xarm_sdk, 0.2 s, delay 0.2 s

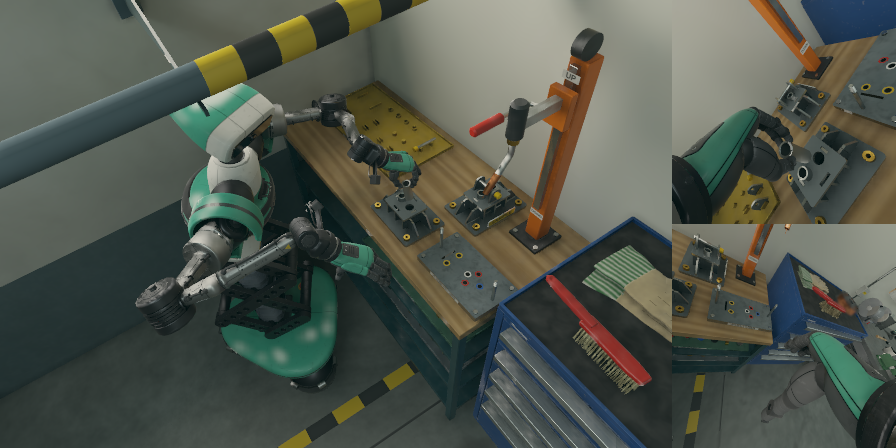R 420 -356 277, 0 0 -100, 100 0 0, 96, tips 15 -12 123, 21 106 124, 4 106 125, -13 107 122, -28 104 102. L 558 35 180, 10 14 -99, -99 -12 -12, 19, tips 15 -28 124, 25 -62 125, 6 -63 125, -10 -43 56, -22 -42 51. Base. Camera 503 -985 1217, -12 64 -76, 99 1 -15
right.set_servo_cartesian([419.8, -355.7, 277.4, -179.9, 0.0, 89.9])
right.set_gripper_position(850)
right.move_thumb(14.9, -12.0, 123.1)
right.move_index(21.1, 105.6, 124.2)
right.move_middle(3.9, 106.3, 125.3)
right.move_ring(-12.6, 106.7, 121.6)
right.move_little(-28.2, 104.3, 102.2)
left.set_servo_cartesian([557.9, 34.9, 179.8, -173.2, 7.2, -82.4])
left.set_gripper_position(171)
left.move_thumb(15.2, -28.0, 124.1)
left.move_index(24.6, -61.6, 125.5)
left.move_middle(6.0, -62.9, 125.1)
left.move_ring(-10.4, -42.7, 56.2)
left.move_little(-21.9, -41.8, 50.9)
base.move(0.0, 0.0, 0.0)

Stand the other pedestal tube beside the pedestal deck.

right.set_servo_cartesian([420.1, -354.9, 277.9, -180.0, 0.0, 90.0])
left.set_servo_cartesian([557.2, 24.7, 151.0, -173.3, 7.0, -82.9])
left.set_gripper_position(39)
left.move_thumb(17.8, -48.0, 118.1)
left.move_index(22.3, -51.5, 122.6)
left.move_middle(5.8, -54.8, 122.0)
left.move_ring(-10.2, -42.6, 56.0)
left.move_little(-21.5, -41.7, 51.0)
base.move(0.2, 0.0, 0.0)
